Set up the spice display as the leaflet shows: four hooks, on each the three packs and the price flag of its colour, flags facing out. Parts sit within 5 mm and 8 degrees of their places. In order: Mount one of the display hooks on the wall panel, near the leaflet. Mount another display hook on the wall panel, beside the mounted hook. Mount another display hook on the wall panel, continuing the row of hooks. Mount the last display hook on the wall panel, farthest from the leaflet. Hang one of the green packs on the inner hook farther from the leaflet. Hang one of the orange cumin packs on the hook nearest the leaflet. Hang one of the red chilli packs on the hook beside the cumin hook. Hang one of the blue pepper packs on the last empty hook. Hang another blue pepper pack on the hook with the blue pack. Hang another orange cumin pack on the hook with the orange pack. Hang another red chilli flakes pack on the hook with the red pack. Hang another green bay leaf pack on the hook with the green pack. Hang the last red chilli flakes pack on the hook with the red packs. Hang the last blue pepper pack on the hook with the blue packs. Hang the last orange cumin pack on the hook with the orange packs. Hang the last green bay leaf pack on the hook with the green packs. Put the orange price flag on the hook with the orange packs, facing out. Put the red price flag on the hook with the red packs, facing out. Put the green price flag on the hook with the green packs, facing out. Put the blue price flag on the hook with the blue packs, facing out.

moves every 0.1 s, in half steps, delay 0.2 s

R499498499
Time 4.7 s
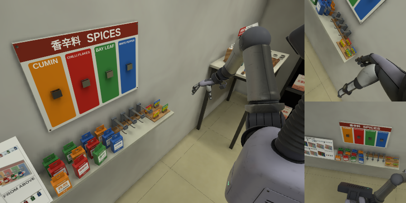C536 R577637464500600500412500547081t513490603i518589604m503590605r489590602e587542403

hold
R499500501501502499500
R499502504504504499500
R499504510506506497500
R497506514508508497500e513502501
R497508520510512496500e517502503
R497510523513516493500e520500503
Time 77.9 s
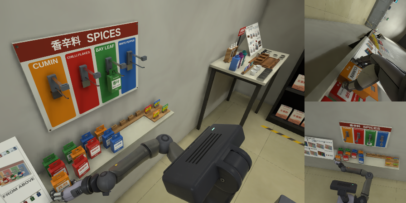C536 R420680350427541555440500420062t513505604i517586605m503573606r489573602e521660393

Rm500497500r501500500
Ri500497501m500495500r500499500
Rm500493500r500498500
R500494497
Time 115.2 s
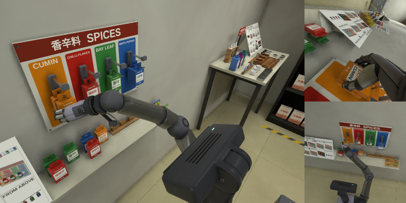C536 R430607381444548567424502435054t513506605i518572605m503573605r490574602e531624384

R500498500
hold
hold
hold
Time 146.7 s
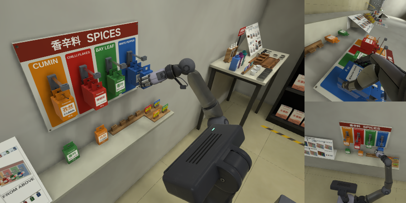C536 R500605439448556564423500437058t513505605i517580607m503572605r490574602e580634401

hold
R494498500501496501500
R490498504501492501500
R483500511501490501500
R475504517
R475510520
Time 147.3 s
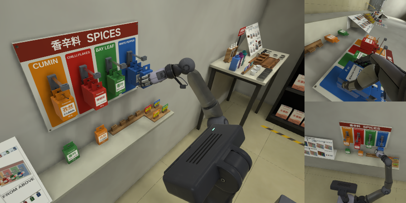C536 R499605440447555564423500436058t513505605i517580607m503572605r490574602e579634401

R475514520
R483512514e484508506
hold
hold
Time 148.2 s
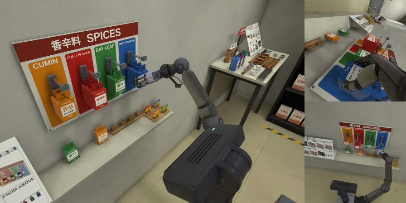C536 R495608444445555562425501433058t513505605i517580607m503572605r490574602e574634402

R500502497t500499500i500501500m500501500r500501500
R504502493t500498500i500502500m500502500r500503500
R516504479t500497500i500503499m500503500r500504500
R528510460t500496500m500504500r500505500
R523530440500498500500t500490500i500505499m500511500r500510500
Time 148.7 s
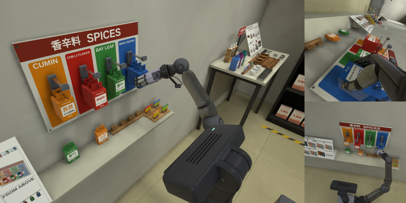C536 R495608444445555562426501433062t513504605i517582607m503574605r490575602e575635402

R506556427i500507498r500508500
R472582425499496501500i500507498r500506500
R442598429i500504499
R420606435499496499500t500499500i501500500
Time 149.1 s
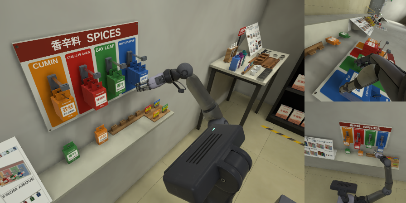C536 R498612436444555562426501433076t513495605i517583606m503584606r489584602e583639403

R410610439499496499500
R406610443i500499500e483526514
R404610444e473522515
R404610444499496501500e463520516
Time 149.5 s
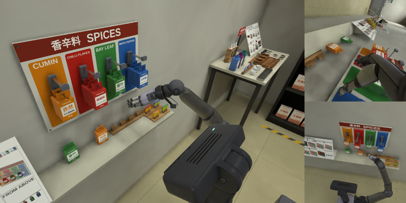C536 R488628426444555561427501432081t513493604i518586605m503586606r489587602e586644404

R403610443
R407610441
R409610440500496500500
R412610443
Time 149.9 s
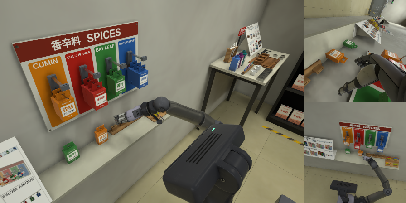C536 R473645418443556560427500431080t513493604i518586605m503586606r489587602e581647406

R417610452500496500500e433518510
R430596472
R447576492
R467548503
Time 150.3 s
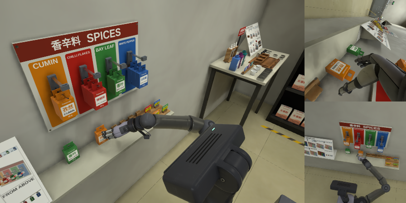C536 R458663410442556560428500430080t513493604i518586605m503586606r489587602e572649408

hold
hold
hold
R499500499
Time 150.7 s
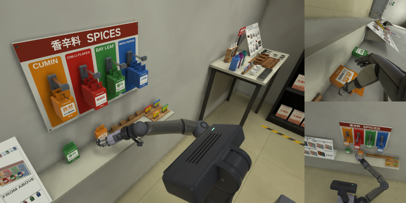C536 R452672409441556559429500430080t513493604i518586605m503586606r489587602e566651409

hold
R497500500t500505500i500495500m501497500r500496500
R487510509i500494500m501496500
R475520520t500505500i500495500m500496500r500495500
R465530530t500504500i500495500m500496500r500495500
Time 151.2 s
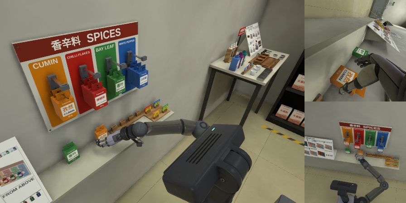C536 R451673409441556559429500430075t513496605i518582605m503584606r490584602e566651409

R463532534t500505500i500494500m500496500r500495500
R469528529t500505500m500495500r500495500
R477520522t500505500i500495500m500495500r500495500
R485512514t500505500i500494500m500495500r500495500
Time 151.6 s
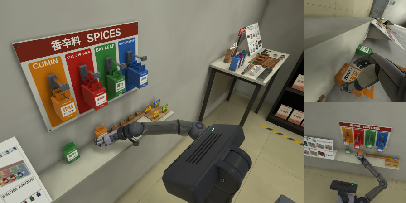C536 R446678414441556559429500430063t513501605i518575605m503579605r490578602e562653409

Rt500505500m500495500r500495500
Rt500499500i501500500m500495500r500495500
Rt500499500m500495500r500495500
Rt500502500i500499500m500500499r500501500
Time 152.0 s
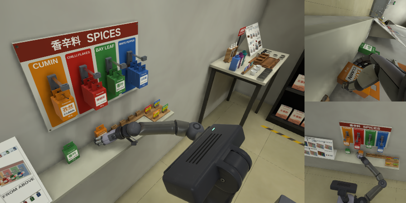C536 R444679416441555559429500430056t512505604i517572605m504573606r490573602e559654409

Rt501508500i499496500m500500499r500500499
Rt501512500i499494500
Ri500495500m500498500r500499500
Ri500495500m500497500r500498501
hold
R499496496i500494500r500498500
R502478490
R504456480e501490499
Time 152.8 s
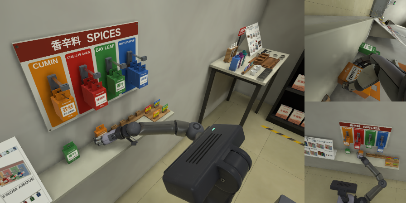C536 R444680416441556559429500430054t512505604i518571605m503572605r489572602e559654409

R501424460
R501402442
R497388426500498500500
R496382416
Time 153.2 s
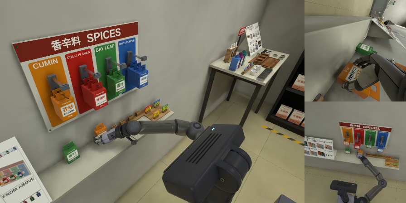C536 R444675414441556559429500430054t513505604i518571605m503572605r489571602e559652408

R498382412e478444479
R499382411500498500500
R499384408
R499384405500498500500
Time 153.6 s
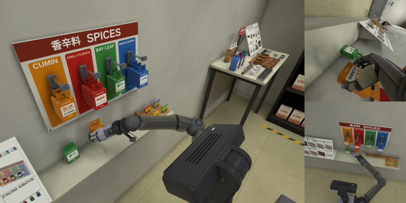C536 R444657402441556558429500429054t513505604i518571605m503572605r489571602e557643406

R498384407500498500500
R498382409e466440458
R495380415500496500500e462442453
R493376422e457444447
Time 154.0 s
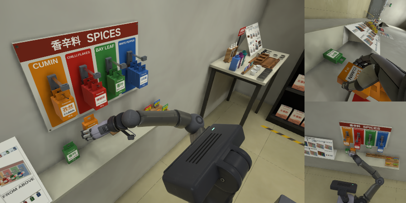C536 R444639388440556558430500428054t513505604i518571605m503572605r489571602e553633401

R487376433e454444442
R484380444e453448437
R479398465500498500500
R476420486
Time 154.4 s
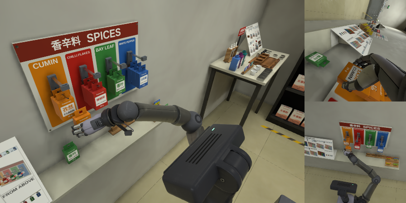C536 R442620376440556557431500427054t513505604i518571605m503572605r489571602e546624393

R483450499
R489474502t499510500i500495500m500498500
R496490501501500501500
hold
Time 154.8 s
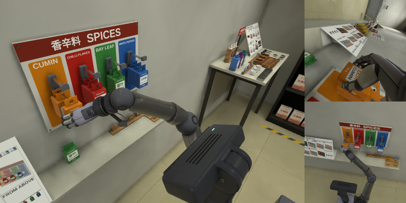C536 R439606372439556556432500427054t513505604i518571605m503572605r489571602e540619385

hold
hold
R491500508503502500500
R482504516
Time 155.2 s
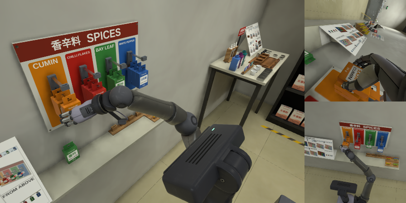C536 R438605373439556556432500427054t512505604i518571605m503572605r489572602e539619384

R477512522
R477516519503500500500
R483514514
hold
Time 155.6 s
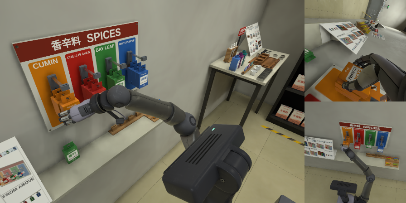C536 R436606375440555557431500427054t512505604i518571605m503572605r489572602e538619384

hold
hold
hold
Rt500505500i500497500m500499500r500499500
R501500499t501500500i500499500m500499500r500499500
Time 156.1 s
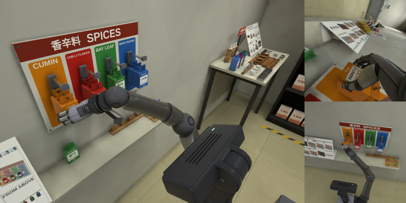C536 R434608377439555558431501427054t512505604i518571605m503572605r489572602e537620384

R503502497t500498500i500502500m500502500r500502500
R506504495t500498500i500503500m500503500r500503500
R516506482t499497500i500504500m500505500r500505500
R527512470t500493500i500509500m500508500r500509500e522500515
R530530467t500490500i500509500m500511500r500512500
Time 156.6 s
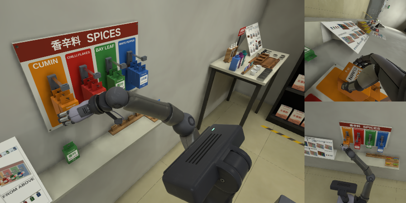C536 R435608377439555558431501427059t512503604i518574605m503574605r489574602e537620384

R522556471r500508500
R505590485i500505500r500505500
R489614494499498499500e513536537
R477630505e501546537
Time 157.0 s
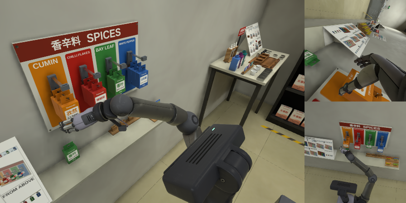C536 R439614372439554558431501427079t512493604i518583605m503585605r489585602e541620387

R470636512e494550535
R466636513e489550529
R464636514e486550526
R464636514500498500500e481552523
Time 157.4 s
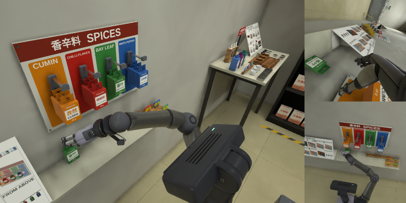C536 R435634373439555557432501427081t512492604i518586605m503586605r489587602e542626393

R465636516e478554520
R464634517e475556517
R464626517497498500500e475558515
R465604519
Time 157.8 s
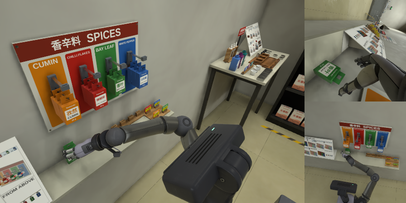C536 R429655376439555557432501427081t512492604i518586605m503586605r489587602e540634397

R470578520
R480546516
hold
hold
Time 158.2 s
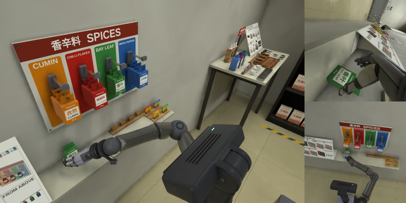C536 R424671379439556556433500426081t512492604i518586605m503586605r489587602e536642399

R499502499
hold
hold
R487510509t500506500i500497500m500496500r500496500
